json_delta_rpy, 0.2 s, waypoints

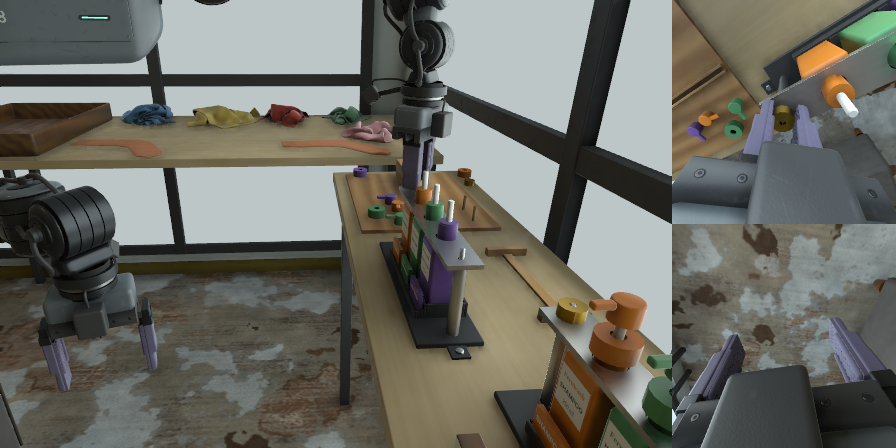R 391 24 750, 0 0 -100, 0 -100 0, 94. L 319 517 932, 0 0 -100, 52 -86 0, 23. Base. Camera 938 128 1163, -85 34 -40, 37 93 1

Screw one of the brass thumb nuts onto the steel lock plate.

{"right": {"position": {"x": -0.1, "y": -0.3, "z": -0.3}}, "left": {"position": {"x": -1.5, "y": -3.7, "z": -2.0}, "rotation": {"roll": 0.0, "pitch": 0.0, "yaw": -51.4}, "grip": 0.18}}
